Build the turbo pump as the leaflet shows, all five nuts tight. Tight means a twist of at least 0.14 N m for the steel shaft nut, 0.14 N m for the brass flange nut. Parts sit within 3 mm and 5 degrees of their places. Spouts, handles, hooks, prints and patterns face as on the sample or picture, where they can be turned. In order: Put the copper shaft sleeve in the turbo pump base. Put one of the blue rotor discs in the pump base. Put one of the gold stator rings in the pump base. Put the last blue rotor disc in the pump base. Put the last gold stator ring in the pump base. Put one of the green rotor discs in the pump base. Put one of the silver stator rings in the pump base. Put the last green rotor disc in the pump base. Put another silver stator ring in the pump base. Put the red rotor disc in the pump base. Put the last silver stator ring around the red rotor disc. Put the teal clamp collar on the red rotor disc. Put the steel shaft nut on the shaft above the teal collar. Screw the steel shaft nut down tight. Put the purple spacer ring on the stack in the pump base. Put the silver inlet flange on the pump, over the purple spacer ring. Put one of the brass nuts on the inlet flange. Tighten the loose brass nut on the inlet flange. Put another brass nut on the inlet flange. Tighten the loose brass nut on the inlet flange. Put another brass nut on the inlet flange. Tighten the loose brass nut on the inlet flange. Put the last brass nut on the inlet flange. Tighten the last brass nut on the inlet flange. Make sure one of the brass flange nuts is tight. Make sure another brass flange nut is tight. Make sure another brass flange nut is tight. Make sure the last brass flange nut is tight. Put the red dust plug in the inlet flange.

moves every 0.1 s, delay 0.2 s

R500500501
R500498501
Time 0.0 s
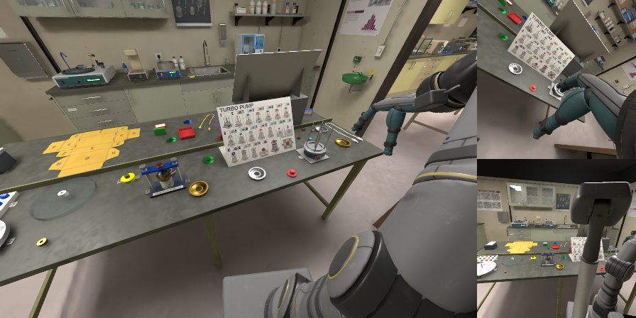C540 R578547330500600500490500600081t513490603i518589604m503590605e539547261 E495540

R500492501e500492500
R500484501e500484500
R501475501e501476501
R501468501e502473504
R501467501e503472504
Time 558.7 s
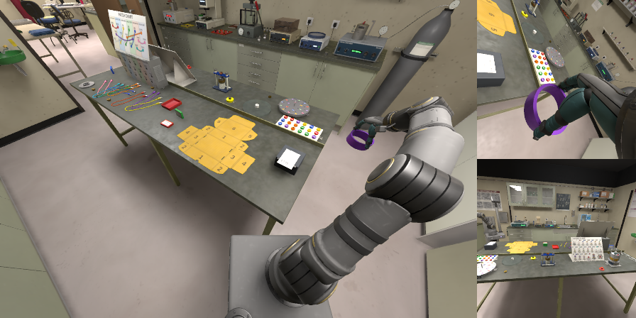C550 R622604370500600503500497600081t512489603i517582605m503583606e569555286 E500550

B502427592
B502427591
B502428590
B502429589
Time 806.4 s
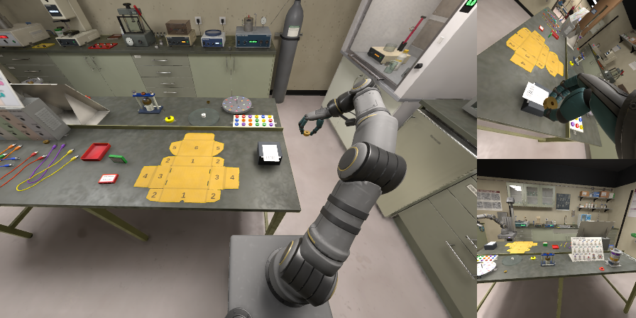C550 R573606380495600502407495535021t513521605i520555605m506555606e568563302 E500550

Rt501510498i499495499m500496499 B500482523
Rt501511498i499494499 B501475531
Rt501511497m500495498 B501469538
Rt501509498m500496499 B502464544
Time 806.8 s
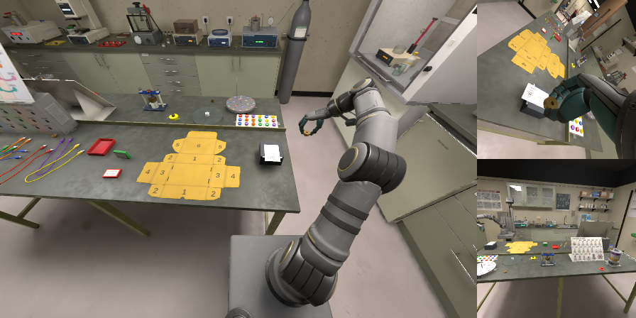C550 R573605380495600502407495535020t513522604i520555605m506554605e568563301 E500550

Rt501507499i500495499m500497499 B502459551
Rt500505499i500496499m499498499 B502454557
Rt500504499i500497499m500499499 B502450563
Rt500503499 B503446568
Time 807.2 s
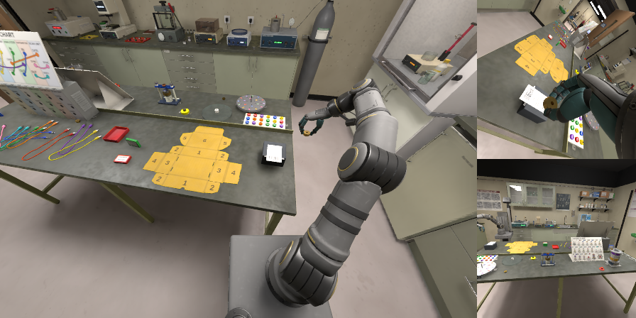C550 R573605380495600502407495535020t513522605i520555606m506554605e567563301 E500550

Ri499498500 B504441573
Rt501504499m500499500 B505438577
Rt501508498i499496499m500498499 B505435581
Rm499497499 B505433585
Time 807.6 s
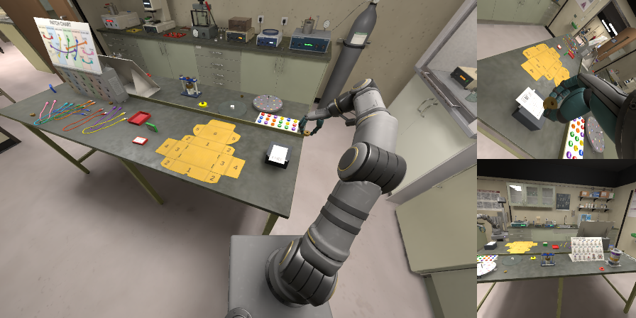C550 R573605380495600502407495535021t513521605i520556606m506554605e567563301 E500550

B505430587
Rt501508498i499495498 B506428589
Rt501511498i499493498m500496499 B506427590
Rt501512497m500495498 B506427592
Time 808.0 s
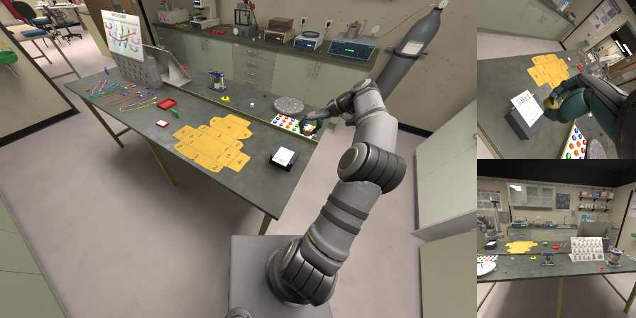C550 R573605380495600502407495535020t513522604i520556605m505554605e566563301 E500550

Rt501514497i499492498 B506427592
Rt501512497i499493498 B506427591
Rt501510498m500496499 B506428590
Rt501508498i499494498m500497499 B506429588
